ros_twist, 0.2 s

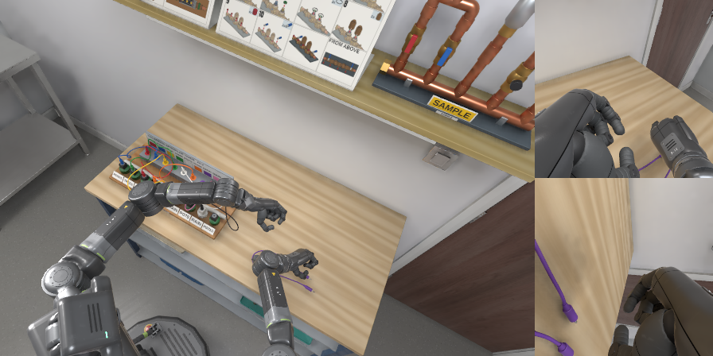R 670 -184 935, 27 -70 -66, 96 28 9, 8, tips 17 31 106, 18 64 108, 7 43 74, -10 40 66, -22 39 59. L 626 -17 1083, -3 -68 -73, -100 4 0, 8, tips 18 -31 106, 18 -63 108, 6 -44 74, -10 -40 66, -21 -39 60. Base. Camera 236 -264 2035, 43 36 -83, 75 -66 10

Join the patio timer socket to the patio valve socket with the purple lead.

right_twist: {linear: {x: 0.002, y: 0.003, z: -0.117}, angular: {x: -0.03, y: 0.13, z: -0.05}}
right_gripper: {position: 0.008}
right_thumb: {thumb_x: 0.000, thumb_y: 0.000, thumb_z: 0.000}
right_index: {index_x: 0.000, index_y: 0.000, index_z: 0.000}
right_middle: {middle_x: 0.000, middle_y: 0.000, middle_z: 0.000}
right_ring: {ring_x: 0.000, ring_y: 0.000, ring_z: 0.000}
right_little: {little_x: 0.000, little_y: 0.000, little_z: 0.000}
left_twist: {linear: {x: 0.000, y: 0.000, z: 0.000}, angular: {x: 0.00, y: 0.00, z: 0.00}}
left_gripper: {position: 0.007}
left_thumb: {thumb_x: 0.000, thumb_y: 0.000, thumb_z: 0.000}
left_index: {index_x: 0.000, index_y: 0.000, index_z: 0.000}
left_middle: {middle_x: 0.000, middle_y: 0.000, middle_z: 0.000}
left_ring: {ring_x: 0.000, ring_y: 0.000, ring_z: 0.000}
left_little: {little_x: 0.000, little_y: 0.000, little_z: 0.000}
cmd_vel: {linear: {x: 0.000, y: 0.000}, angular: {z: 0.00}}
